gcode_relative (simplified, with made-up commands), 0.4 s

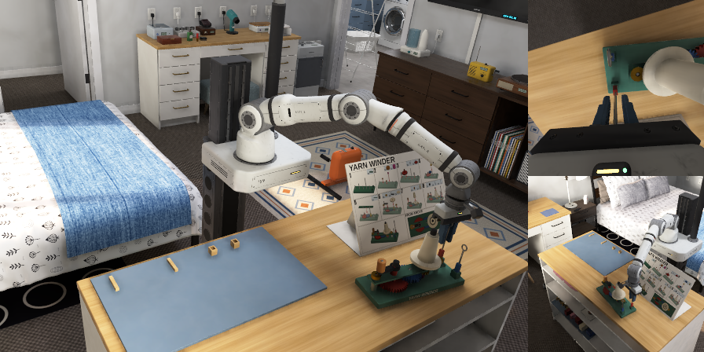R 749 253 974, 0 -1 -100, -17 -98 1, 20. Base. Camera 1436 -959 1811, -71 52 -47, 56 83 8

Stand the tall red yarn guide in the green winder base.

G91 G1 X0.0 Y-0.3 Z23.8
